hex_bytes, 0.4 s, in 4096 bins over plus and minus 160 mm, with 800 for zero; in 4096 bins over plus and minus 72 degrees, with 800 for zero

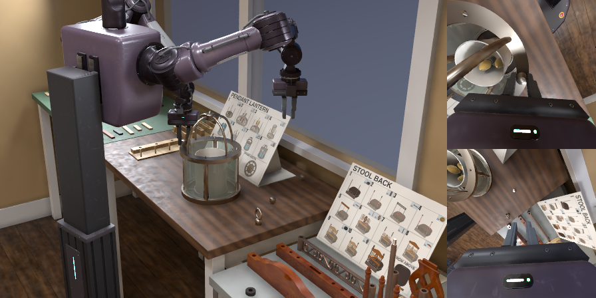R 219 622 1813, 0 100 0, 100 0 1, 18. L -147 790 1987, 0 100 0, -99 0 14, 22. Base. Camera 990, 0 38 92, 100 0 0

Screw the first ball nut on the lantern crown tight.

7F8803801800800800D658037F47FF7FF7FD743B40800800800
